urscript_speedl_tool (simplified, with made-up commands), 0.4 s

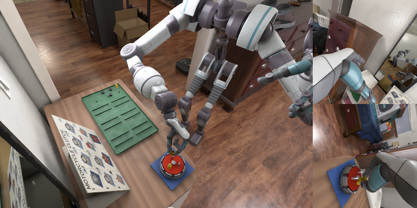R 122 778 413, -28 80 -52, 88 0 -47, 3, tips 21 42 153, 24 74 155, 9 56 79. L 382 342 381, -82 54 -19, -17 9 98, 119, tips 21 13 152, 30 -130 154, 6 -130 154. Base. Camera 899, 4 73 68, 100 -5 0

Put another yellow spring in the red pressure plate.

right: speedl(in_tool([0.002, 0.010, 0.005, 0.00, 0.00, 0.00]), a=5)
right: rq_move(255)
right: set_thumb([0.000, 0.000, 0.000])
right: set_index([0.000, 0.000, 0.000])
right: set_middle([0.000, 0.000, 0.000])
left: speedl(in_tool([0.000, 0.000, 0.000, 0.00, 0.00, 0.00]), a=5)
left: rq_move(0)
left: set_thumb([0.000, 0.000, 0.000])
left: set_index([0.000, 0.000, 0.000])
left: set_middle([0.000, 0.000, 0.000])
set_base([0.000, 0.000, 0.000])
